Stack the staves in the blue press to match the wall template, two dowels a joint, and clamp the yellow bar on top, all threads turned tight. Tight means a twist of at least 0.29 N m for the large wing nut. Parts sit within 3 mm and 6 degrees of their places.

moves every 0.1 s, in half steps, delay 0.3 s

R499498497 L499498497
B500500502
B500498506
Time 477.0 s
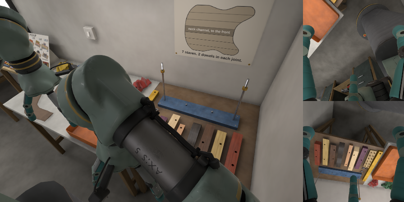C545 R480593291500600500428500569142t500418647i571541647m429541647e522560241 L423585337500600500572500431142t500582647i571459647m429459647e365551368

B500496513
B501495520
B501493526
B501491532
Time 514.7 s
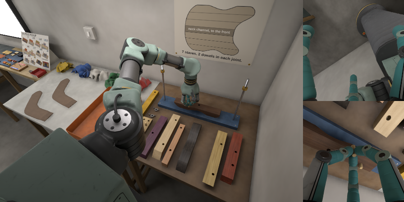C545 R539670414500600500412500548004t500491646i509505646m490505646e478577395 L358563271500600500560500580142t500582647i571459647m429459647e334529210

R520516505
hold
hold
hold
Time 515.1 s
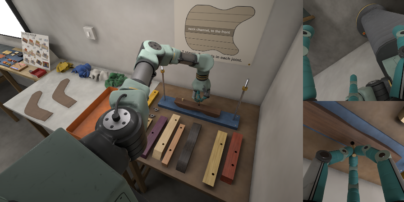C545 R552670419500600500412500548004t500491646i510505646m491505646e493581394 L358563271499600500560500580142t500582647i571459647m429459647e334529209

hold
R499506497
R498516499
R498522499
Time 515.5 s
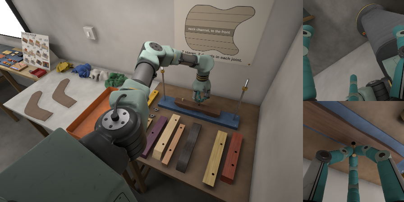C545 R552671419500600500412500548004t500491646i510505646m491505646e494582394 L358563271500600500560500580142t500582647i571459647m429459647e334529209

R499520497
R499512497
hold
hold
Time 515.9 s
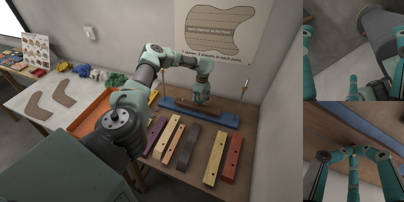C545 R552674419500600500412500548004t500491646i510505646m491505646e494583393 L358563271499600500560500580142t500582647i571459647m429459647e334529210

hold
hold
R501506498
R501516498t500508496i488494493m512494493
R499514497t500503499i496498498m504498498
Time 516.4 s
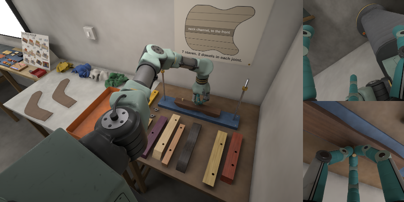C545 R552676419500600500412500548004t500491646i510505646m491505646e495584393 L358563271499600500560500580142t500582647i571459647m429459647e334529210

Rt500499500i501500500m499501500
Rt500498500i502501500m498502500
Rt500498499i503502500m498502500
hold
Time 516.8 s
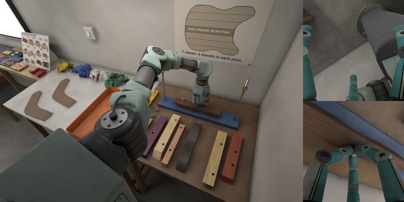C545 R552678419501600500412501548005t500490646i510505646m490504646e495586393 L358563271500600500560500580142t500582647i571459647m429459647e334529210

Ri501501500
hold
R502492497t500497500i502501500m497502500
R502470497t500496500i502502500
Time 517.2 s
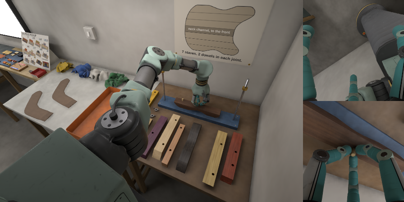C545 R552678419500600500412500548011t500487646i512507646m488506646e495586393 L358563271500600500560500580142t500582647i571459647m429459647e334529210

R497444493t500495500i504503500m496503500
R472432480t500488501i510506501m490506501e458444511
R442436461t500481501i517510501m483510501e429438512 Le500498504
R416452446t500479500i519511500m481511500
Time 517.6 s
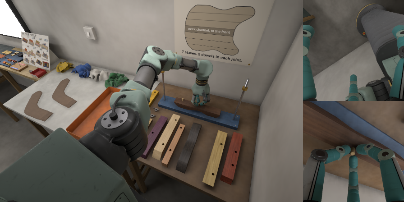C545 R552677419500600500412500548016t500484646i514508646m486508646e495585393 L358563271500600500560500580142t500582647i571459647m429459647e334529210

R405468437t500486500
R400478433500498500500
R399484431i503502500
R400490429
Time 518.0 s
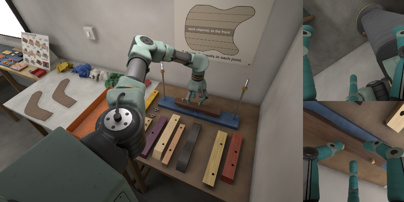C545 R543666414500600500412500548051t500465647i529517647m471517647e483574395 L358563271499600500560500580142t500582647i571459647m429459647e333529209

R403496426
R407508422499500502500
R411520419
R422532421e437514484
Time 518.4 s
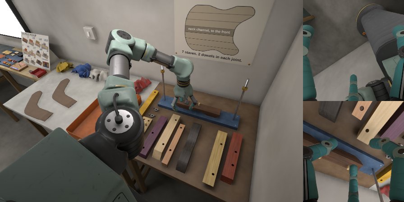C545 R524663401501600501412500547067t500459647i536521646m464521646e465567394 L358563271500600500560500580142t500582647i571459647m429459647e334529210

R432540427e447524486
R454546448
R478546470
R493530489
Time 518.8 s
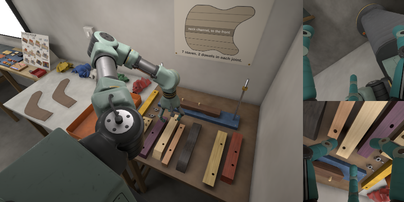C545 R507666387500600501412500547067t500459647i536521646m464521646e450567391 L358563271499600500560500580142t500582647i571459647m429459647e334529210

R500514496
hold
hold
hold
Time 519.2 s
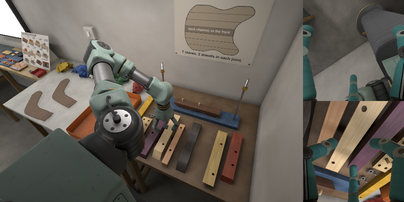C545 R501675380500600500412500547067t500459647i536521646m464521646e446573390 L358563271500600500560500580142t500582647i571459647m429459647e334529210

R498512499
R498530499
R498548499
R501554498
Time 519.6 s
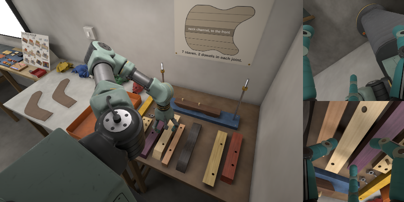C545 R501675380500600500412500547067t500459647i536521646m464521646e446574390 L358563271500600500560500580142t500582647i571459647m429459647e334529210

R501550498
R501538498
R501522498e503516499
R499510497t500504500i497498500m504499500e504504500
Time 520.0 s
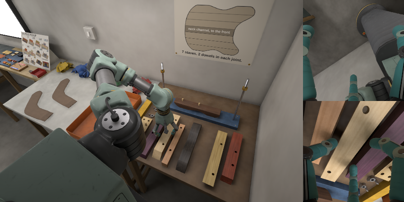C545 R500684380500600500412500547067t500459647i536521646m464521646e446582390 L358563271500600500560500580142t500582647i571459647m429459647e334529210

Rt500505500i496498500m504498500
R501500498t500505500i496498500m504498500
R501500498t500500499i496497500m504498500
Ri496497500m499500500
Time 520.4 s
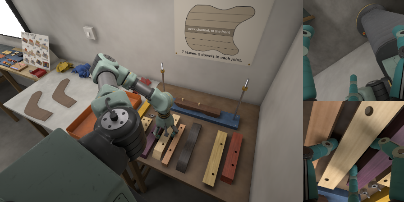C545 R500689380500600500412500547064t500460647i535520646m465520646e447586390 L358563271500600500560500580142t500582647i571459647m429459647e334529210

Ri496497500
Ri496497500
R501498498t500500501i496497500
Ri496497499
Ri495496499
Rt500501499i499498499m501500500
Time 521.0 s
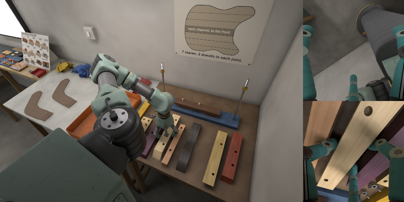C545 R500689380500600500412500547060t500459646i530518647m467519646e447586390 L358563271500600500560500580142t500582647i571459647m429459647e334529210

Rt500507498i494495498m507496498
Rt500513497i488492496m514493497
Rt500516496i484490494m516491495
R501492498i487490494m511492496
R501468498t500518495i491488495m507491497
R503438499t500517496i495487497m503490498
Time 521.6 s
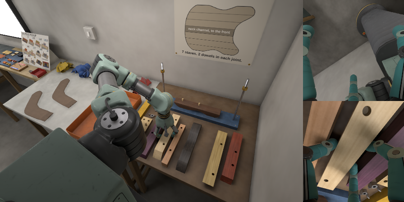C545 R500689380500600500412500547053t500460646i525517646m472517645e447586389 L358563271500600500560500580142t500582647i571459647m429459647e334529210

R515412507500490500500t500516496
R528398515500480500500i496486497m502490498
R543408526500468500500
R548428532500460500500i497485496m502490498e534440507
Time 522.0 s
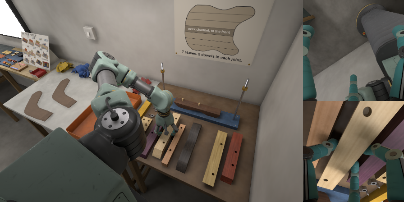C545 R501685381500600500412500547045t500461646i519516644m478516644e447582390 L358563271500600500560500580142t500582647i571459647m429459647e334529210

R551454536500456500500e540458508
R549470535500456500500i498485496m501490498
R544482535500456500500
R543490534500456500500i490491495m508494497
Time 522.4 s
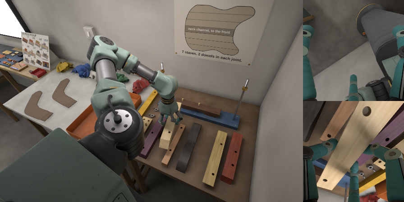C545 R507668385500600500405500530045t500460647i519515645m477515644e451569391 L358563271500600500560500580142t500582647i571459647m429459647e334529210

R539494531501456498500
R539494531501456498500
R539494531501456498500
R542494531501456498500i494488495m504492497
